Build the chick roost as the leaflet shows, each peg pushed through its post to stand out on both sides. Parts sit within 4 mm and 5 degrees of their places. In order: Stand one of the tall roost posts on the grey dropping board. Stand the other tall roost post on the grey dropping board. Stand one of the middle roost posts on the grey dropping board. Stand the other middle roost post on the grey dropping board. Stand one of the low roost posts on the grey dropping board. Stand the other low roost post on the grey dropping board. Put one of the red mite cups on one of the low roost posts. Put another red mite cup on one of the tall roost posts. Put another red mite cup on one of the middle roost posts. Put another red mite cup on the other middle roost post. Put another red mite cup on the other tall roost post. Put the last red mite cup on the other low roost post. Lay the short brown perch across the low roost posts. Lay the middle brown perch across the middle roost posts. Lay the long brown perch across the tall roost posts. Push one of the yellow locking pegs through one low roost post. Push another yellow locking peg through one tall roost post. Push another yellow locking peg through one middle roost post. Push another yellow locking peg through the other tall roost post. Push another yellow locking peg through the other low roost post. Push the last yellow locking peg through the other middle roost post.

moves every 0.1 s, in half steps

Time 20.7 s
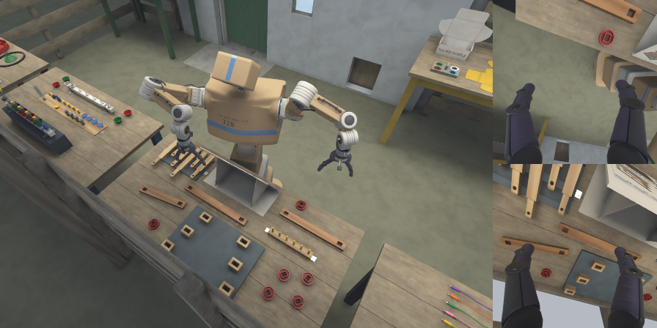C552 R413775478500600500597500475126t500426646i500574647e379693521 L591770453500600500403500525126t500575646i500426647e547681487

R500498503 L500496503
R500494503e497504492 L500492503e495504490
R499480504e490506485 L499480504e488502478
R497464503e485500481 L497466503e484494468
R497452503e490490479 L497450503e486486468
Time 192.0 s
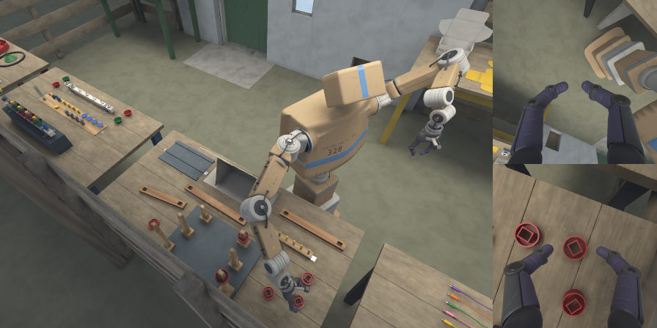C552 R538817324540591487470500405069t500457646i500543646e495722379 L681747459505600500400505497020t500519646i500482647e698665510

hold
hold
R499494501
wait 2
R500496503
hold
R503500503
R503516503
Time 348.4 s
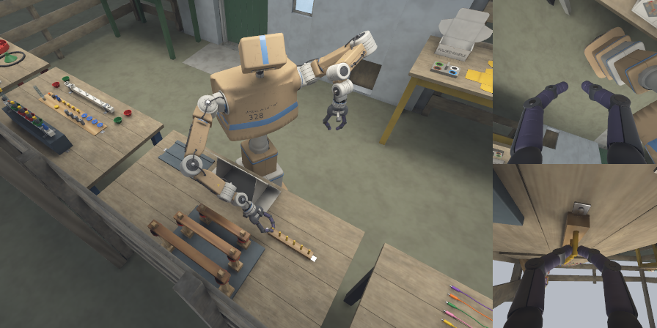C552 R514820405566568469543500590005t500489646i500511646e424741445 L594747503504600500401505512020t500519646i500482647e619665550

R500490503
R500484503
R499478501t500507497
R499474501
R500468503
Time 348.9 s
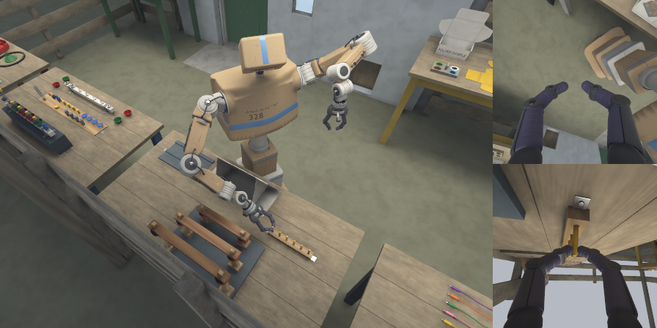C552 R514817405566568469543500590005t500489646i500511646e423739445 L594747504504600500401505512020t500519646i500482647e619665550

R500464503
R500474503
hold
hold
hold
hold
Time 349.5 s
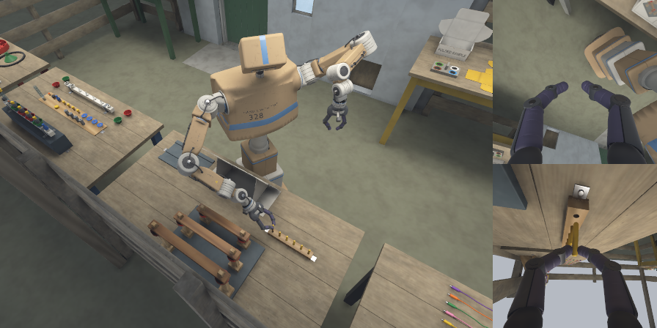C552 R515812405566568469543500590005t500489646i500511646e422737444 L594747503504600500401505512020t500519646i500482647e619665550

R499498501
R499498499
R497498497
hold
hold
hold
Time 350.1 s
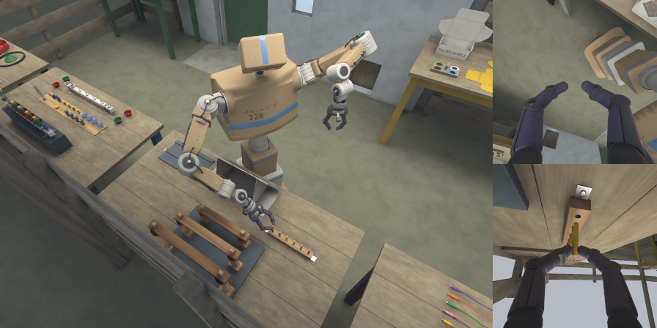C552 R514812404566568469543500590005t500489646i500511646e422737444 L594747503504600500401505512020t500519646i500482647e619665550

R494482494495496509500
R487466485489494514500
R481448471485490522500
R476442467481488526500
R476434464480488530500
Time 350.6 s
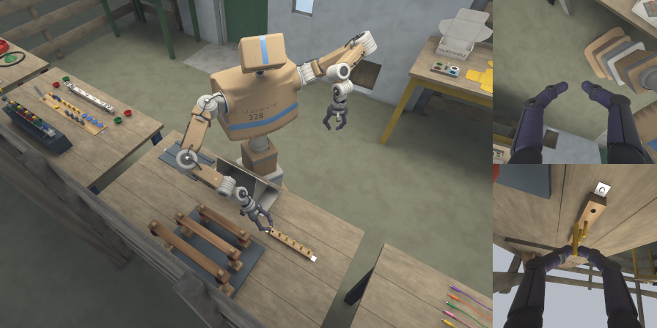C552 R511804399559574466536514592005t500489646i500511646e422729442 L594747503505600500401505512020t500519646i500482647e619665550

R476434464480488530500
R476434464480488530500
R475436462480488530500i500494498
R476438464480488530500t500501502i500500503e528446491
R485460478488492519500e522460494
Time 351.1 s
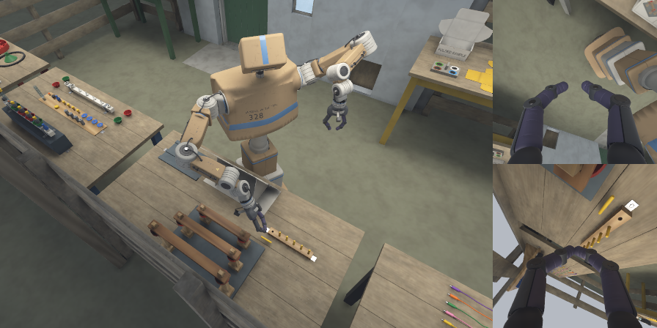C552 R504788389542580458519538591000t500492645i500506645e425715439 L594747504505600500401505512020t500519646i500482647e618665551

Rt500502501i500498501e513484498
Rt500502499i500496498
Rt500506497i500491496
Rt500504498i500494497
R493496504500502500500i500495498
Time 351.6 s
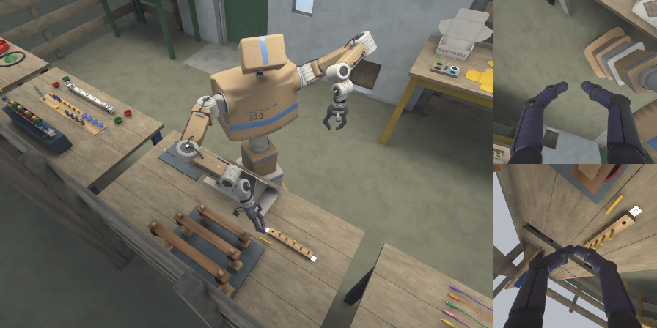C552 R503786387540581457516541590000t500493646i500505646e426713439 L594747503505600499401505512020t500519646i500482647e618666551

R475490512501510499500t500499499i500501499
R452482518503518494500t500492500i500509500
R436478524504524493500t500488500i500513500
R426478526505530491500
R426480526507532490500
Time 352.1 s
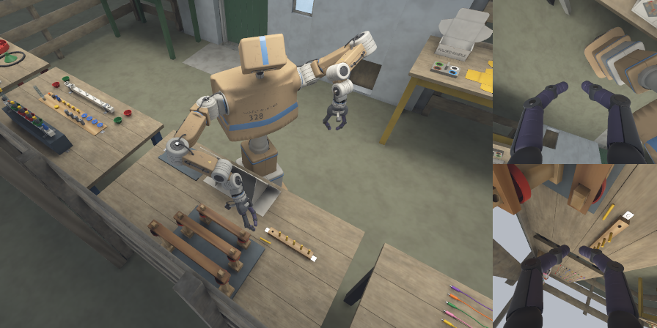C552 R491783392536580452532537587017t500482646i500516646e415712443 L594747504504600499401504512020t500519646i500482647e618666551

R431484523508532491500
R438488521511532491500
R451492517510528490500
R468496511508522491500
R480500506507514496500
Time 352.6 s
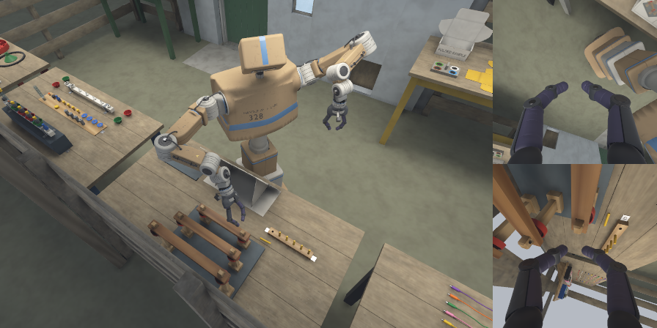C552 R476781396531581450557527578022t500480646i500519646e404712448 L594747504504600500401505512020t500519646i500482647e618666551

hold
hold
hold
B501502501
B504509504
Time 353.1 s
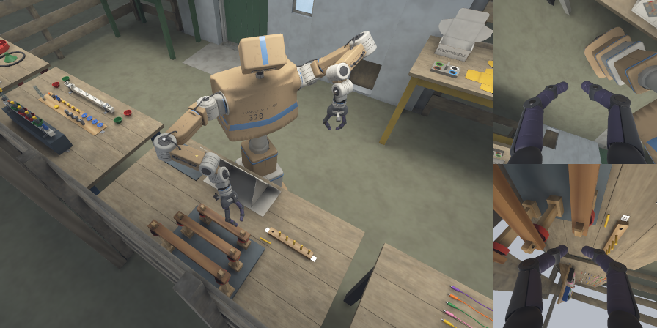C552 R476781396530581450559525577022t500480646i500519646e404712448 L594747504505600500401505512020t500519646i500482647e619666551

B510521510
B516534516
B521545521
B525553525
B526556527
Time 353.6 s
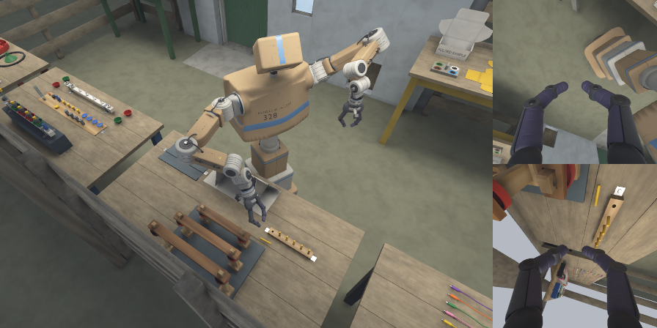C552 R506781395533581452554525580022t500480646i500519646e432712442 L618747509504600500400504506020t500519646i500482647e639666558

B526556526
B524553525
B520544521
B516533516
B509519509
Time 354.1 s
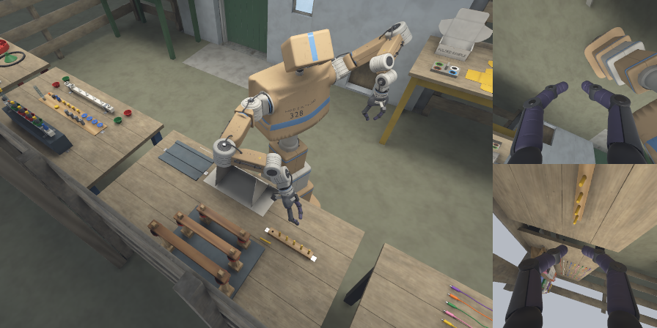C552 R544781397536582455548525584022t500480646i500519646e465712438 L647747520504600500400504498020t500519646i500482647e663665570

hold
hold
hold
hold
hold
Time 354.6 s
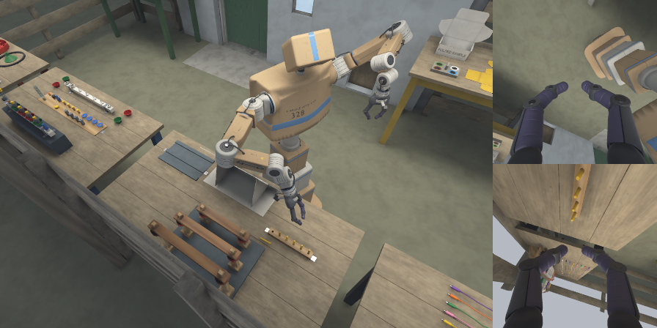C552 R545781397537581455547525585022t500480646i500519646e468712438 L647747520505600500400505497020t500519646i500482647e665666571

hold
hold
hold
R497496503
hold
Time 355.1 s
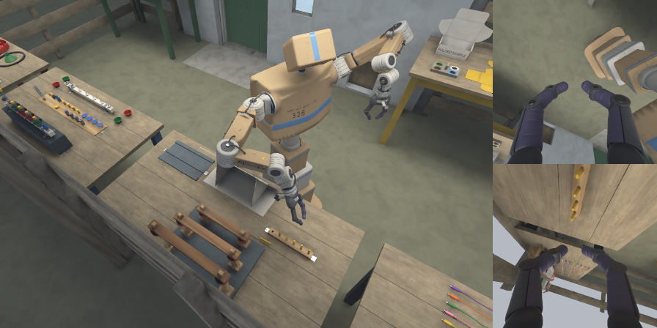C552 R546781397537581455547525585022t500480646i500519646e468712438 L648747520505600500400505497020t500519646i500482647e665666570

R500498503
R490502505501508501500
R475506506504518501500
R465510508508528500500
R463514507511534500500
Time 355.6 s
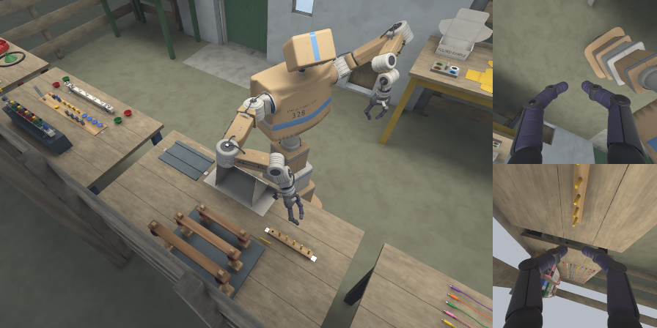C552 R542783397532583454556523580022t500480646i500519646e467712438 L648747520505600500400505497020t500519646i500482647e665666570

R466516507513538498500
R470516505513538495500
R472516504513538493500
R472516504513536493500
R472516504511538494500
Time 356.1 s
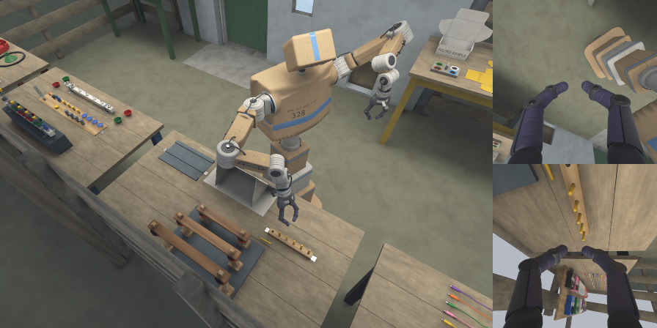C552 R533788398521587455580511559022t500480646i500519646e468713438 L648747520505600500400505497020t500519646i500482647e665666570

R476514505510538493500
R477514503511538491500
R479514502511536491500
R479514502511536491500
R480516503511536491500
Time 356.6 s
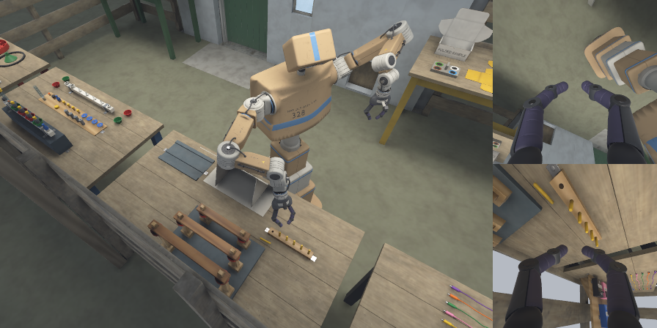C552 R527792398513590458595500530022t500480646i500519646e468715437 L648747520505600500400505497020t500519646i500482647e665666570

R482516502511538491500e510498495
R480516501510538493500e510498495
R482512502508538491500
R482514502510538490500
R482516502510538490500
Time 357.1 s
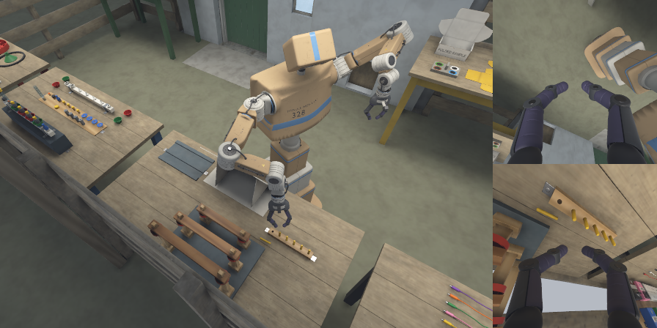C552 R522797398507593463599491496022t500480646i500519646e469716437 L648747520505600500400505497020t500519646i500482647e665665570

R483514500508538491500
R483514500508538491500
R486514500508536491500
R484514502510536493500
R484514502510538493500
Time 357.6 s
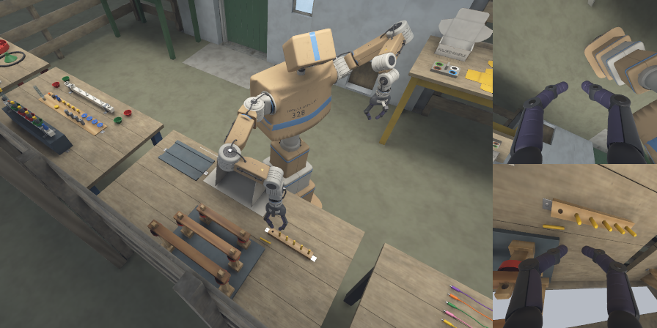C552 R518802398503595469591485462022t500480646i500519646e469718437 L648747520505600500400505497020t500519646i500482647e665665570

R486514500508538491500
R486514500507538493500
R486514500507538493500
R486514500510536493500
R486514500510538493500
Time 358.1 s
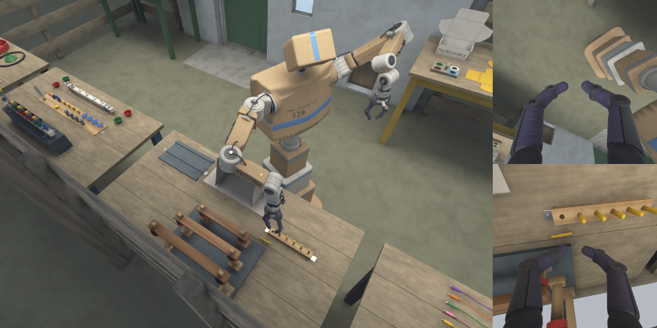C552 R514807397500597476572483433022t500480646i500519646e470720437 L648747520505600500400505497020t500519646i500482647e665665570

R486514500508538494500
R486514500508538494500
R487514499508538494500
R487514499508540494500
R487514502508538494500
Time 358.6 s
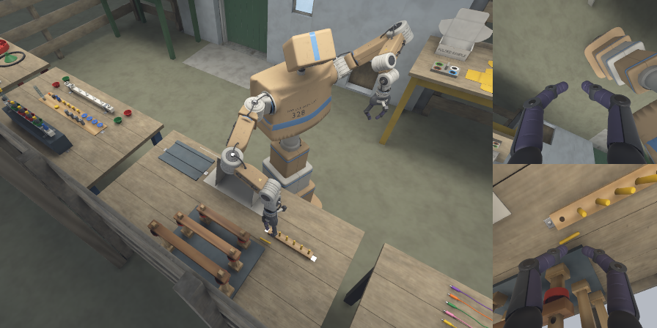C552 R511811397499599484544487411022t500480646i500519646e471723437 L648747520505600500400505497020t500519646i500482647e665665570

R487514502507538496500
R489514500507538496500e511504497
R489514500507540496500
R487514499507538496500
R487514499508538497500
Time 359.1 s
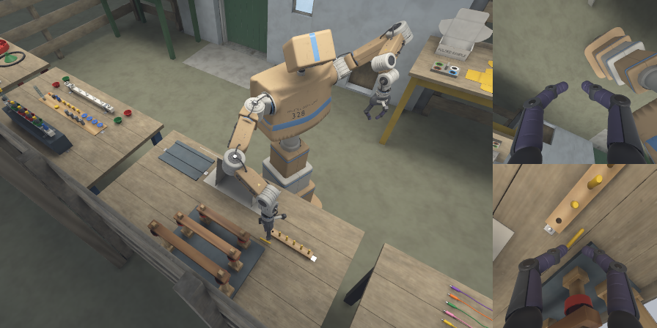C552 R507816396499600492511492401022t500480646i500519646e473725436 L648747520505600500400505497020t500519646i500482647e665666571

R487514499508538497500
R490512502508536497500
R490512502507532498500
R493510502506526500500
R494506503504520498500
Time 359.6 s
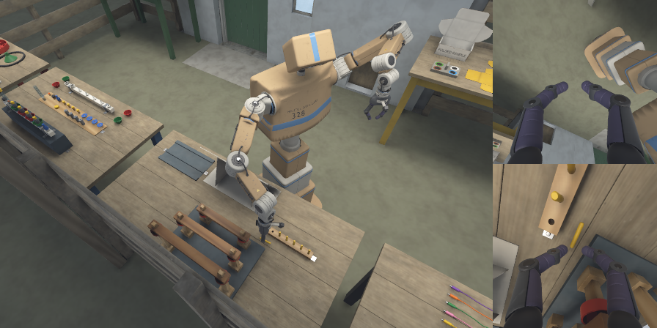C552 R505820396499600499481499402022t500480646i500519646e477728436 L648747520505600500400505497020t500519646i500482647e665666571

R497502503501512499500
R497498503
hold
hold
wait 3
R502494504
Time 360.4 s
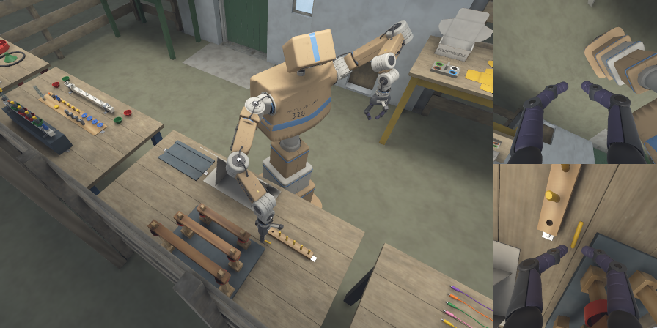C552 R504821396500600500476500403022t500480646i500519646e477728436 L648747520505600500400505497020t500519646i500482647e665666571

hold
hold
hold
R500510503500498500500
R499522501
R499526501500498500500
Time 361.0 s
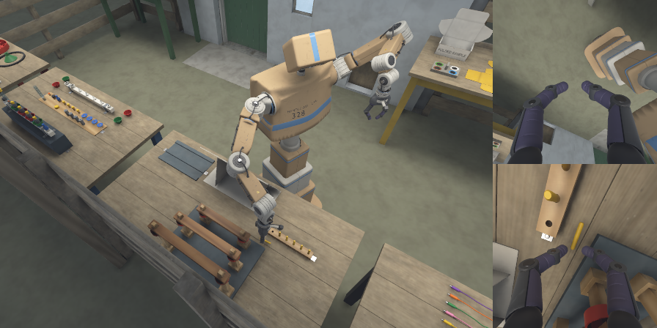C552 R504823396500600500476500403022t500480646i500519646e478730436 L648747520505600500400505497020t500519646i500482647e665666571

R500524503500498500500
R502522504
R500520503
R500516503
R500514503
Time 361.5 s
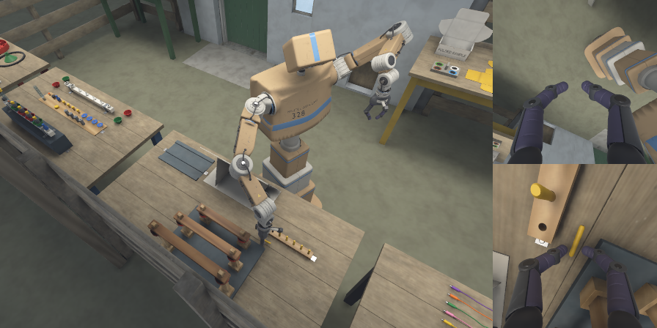C552 R504829395500600500477500403022t500480646i500519646e480733436 L648747520505600500400505497020t500519646i500482647e665666571

R499510504
hold
R502500504
hold
hold
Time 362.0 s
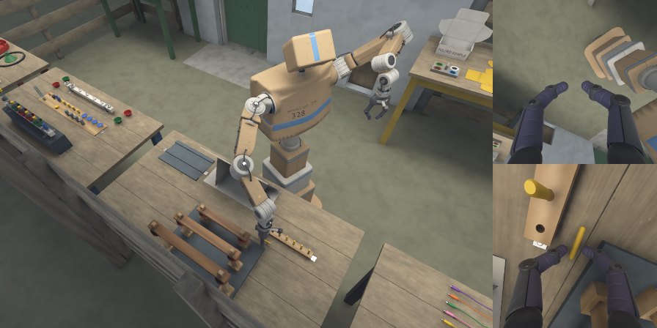C552 R504831396500600500477500403022t500480646i500519646e481734436 L648747520505600500400505497020t500519646i500482647e665666571

hold
R500500503
hold
Ri500501501
Rt500505500i500497501
Ri500496500
Ri500495500
Rt500505500i500495500
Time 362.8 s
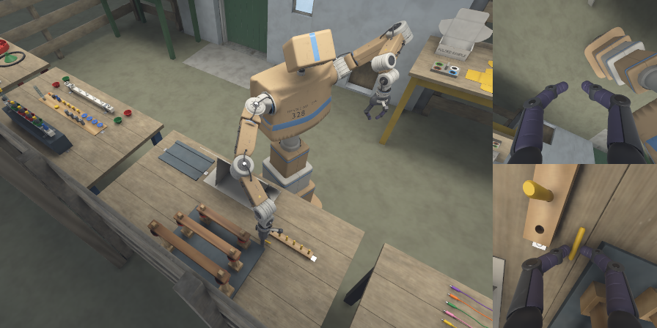C552 R504832395500600500477500403013t500485646i500515646e481735436 L648747520505600500400505497020t500519646i500482647e665666571

Ri500495500
Rt500505500i500495500
R500500506t500505500i500495500
Rt500501499i500497499
Rt500503498i500493497
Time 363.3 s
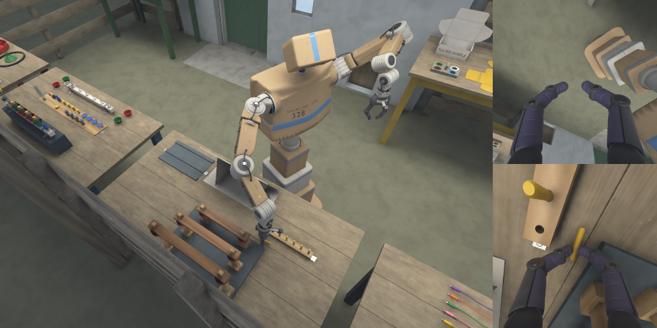C552 R504831395500600500477500403006t500489646i500512647e481734436 L648747520505600500400505497020t500519646i500482647e665666571

R499500504
Rt500504499i500493498
Rt500504499
R499500504
hold
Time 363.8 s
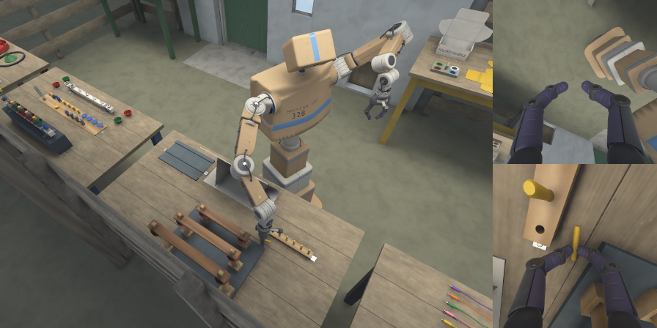C552 R504832396500600500477500403004t500490646i500510646e481735436 L648747520505600500400505497020t500519646i500482647e665666571

hold
hold
hold
hold
hold
hold
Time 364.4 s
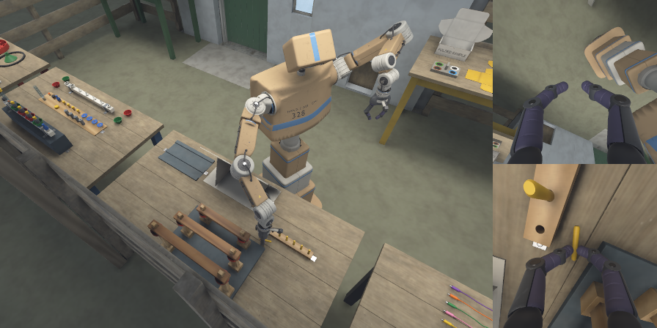C552 R504832396500600500477500403004t500490646i500510646e481735436 L648747520505600500400505497020t500519646i500482647e665666571

R497500506
R495500509
R492500514
R488500519
R486500520
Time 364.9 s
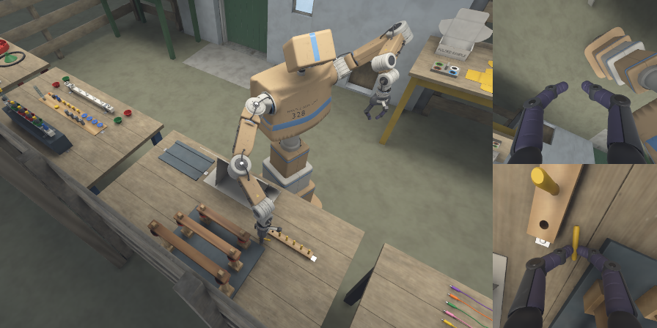C552 R503832398500600500477500403004t500490646i500510646e478734437 L648747520505600500400505497020t500519646i500482647e665666571

R486500520
R486500520
R485500522
R486502520
R486502520
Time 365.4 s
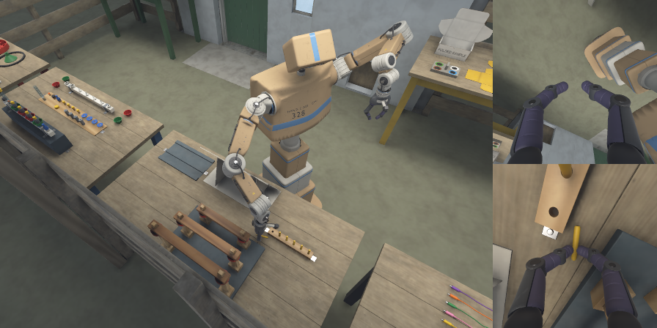C552 R500832402500600500477500403004t500490646i500510646e472734438 L648747520505600500400505497020t500519646i500482647e665666571

R489500517
R491500516
R493500510
hold
hold
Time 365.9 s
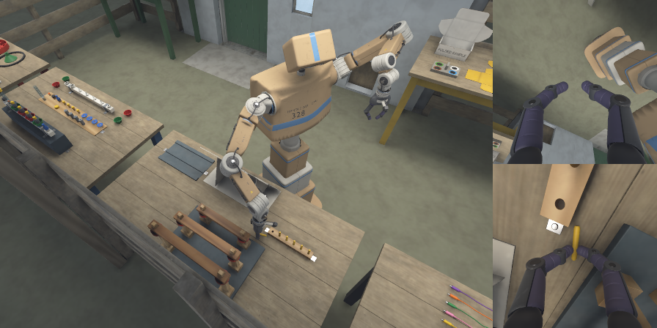C552 R499832404500600500477500403004t500490646i500510646e470734439 L648747520505600500400505497020t500519646i500482647e665666571

hold
R500496503t500502499i500497499
Rt500501500i500499500
Rt500498500i500502500
Rt500496500i500504500
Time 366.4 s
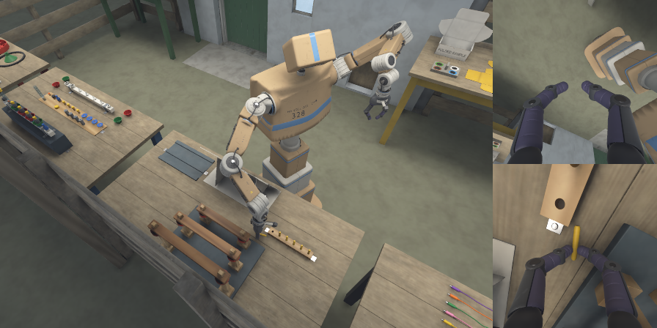C552 R499832404500600500477500403007t500488646i500512647e470733439 L648747520505600500400505497020t500519646i500482647e665666571

Rt500492500i500508500
Rt500492500i500508500
Rt500495500i500507500
Ri500505500
R499494504
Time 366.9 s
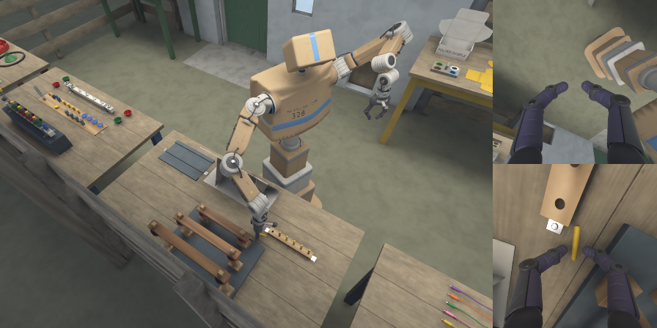C552 R499832404500600500477500403023t500480646i500520646e470734439 L648747520505600500400505497020t500519646i500482647e665666571

R496488507i500500501
R495478511i500498500
R492468514i500498500
R493466513
R495474511
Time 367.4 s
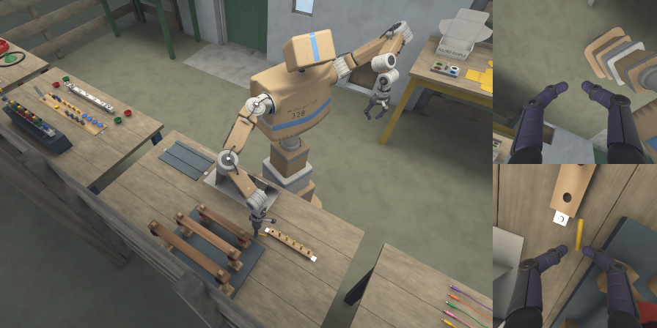C552 R497826406500600500477500403022t500480646i500519647e465731440 L648747520505600500400505497020t500519646i500482647e665666571

R499482507500500503500
hold
hold
hold
R499496504
hold
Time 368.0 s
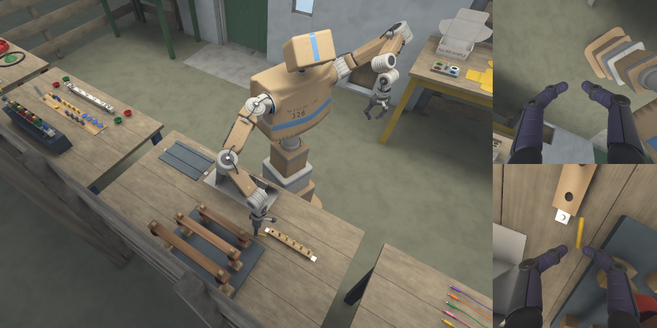C552 R497825406499600500477500403022t500480646i500519647e465730440 L648747520505600500400505497020t500519646i500482647e665666571

hold
R510472495501494499500
R518444487503488497500
R523416478507480498500e531462482
R518404478510478501500e542444476
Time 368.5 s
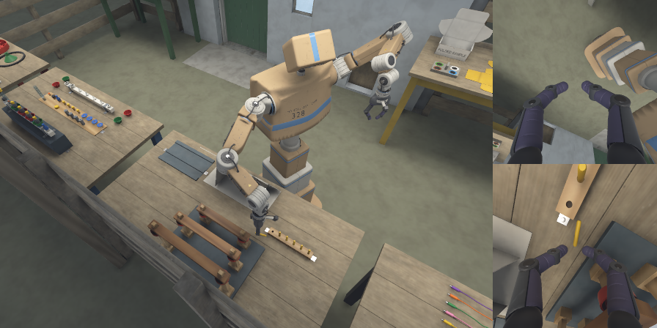C552 R500815403500600502485502401022t500480646i500519647e467726439 L648747520505600500400505497020t500519646i500482647e665666571

R501396496504492501500e507430493
R483404517496512502500e466438509
R477426530493522502500e455456518
R482456527493520502500e471472516
R493478516
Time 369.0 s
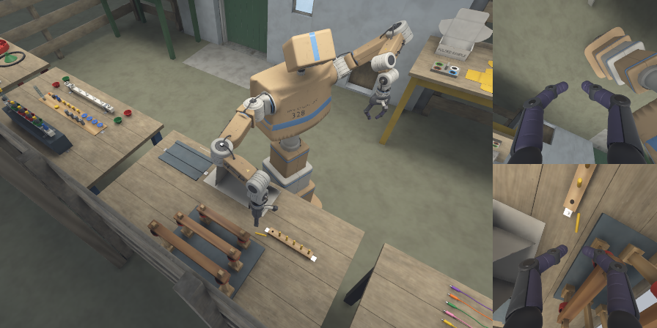C552 R497795406500600500479500402022t500480646i500519647e461712441 L648747520505600500400505497020t500519646i500482647e665666571

hold
hold
R500498503
hold
hold
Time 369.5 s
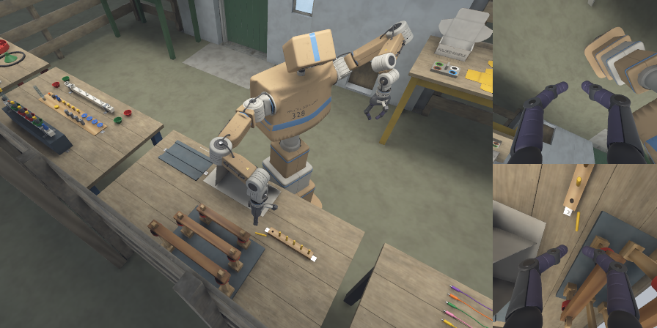C552 R497795406499600500478500402022t500480646i500519647e461712441 L648747520505600500400505497020t500519646i500482647e665666571

hold
R499498504
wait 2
R502496504
hold
Rt500497501i500502501
Rt500484505i500515504
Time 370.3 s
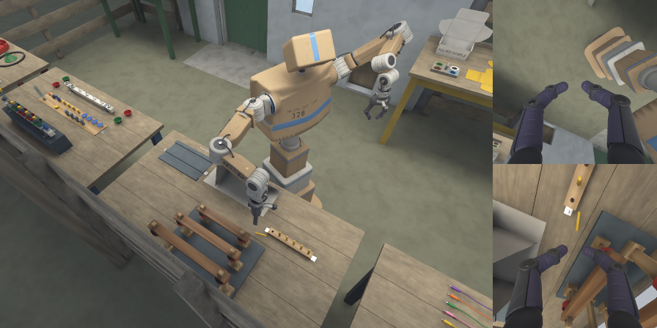C552 R497795406499600500478500402023t500480646i500520647e460712441 L648747520505600500400505497020t500519646i500482647e665666571

Rt500465505i500535504
R500496503t500457501i500547500
Rt500463496i500541496
Rt500477495
Rt500489496
